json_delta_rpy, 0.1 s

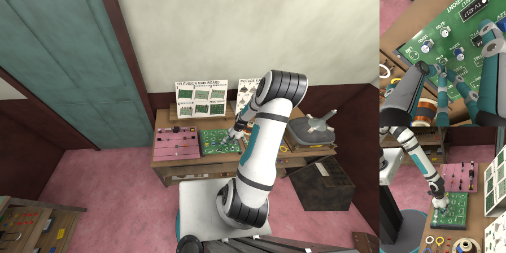R 491 -175 87, 0 1 -100, 100 0 0, 6, tips 0 -11 146, 89 -29 145, 7 10 147, -7 9 146, -100 -32 140. Base. Camera 17 180 910, 61 -5 -79, -8 -100 0

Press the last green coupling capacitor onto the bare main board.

{"arm": {"position": {"x": -0.3, "y": -0.3, "z": -5.0}, "grip": 0.05}}
